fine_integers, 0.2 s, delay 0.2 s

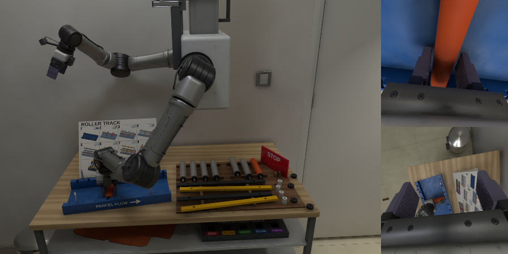R 635 -90 540, 50 0 -87, 0 -100 0, 94. L 430 85 38, 0 0 -100, -99 -14 0, 40. Base. Camera 95 1270 810, -2 -93 -37, -100 4 -3
63502,-9013,53965,-30340,54,-8089,9400,42975,8467,3775,23682,-20642,72,4047,0,0,0

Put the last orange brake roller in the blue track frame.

63504,-9011,53966,-30339,54,-8089,9400,43014,8462,4260,23644,-20661,81,4048,-13,0,0
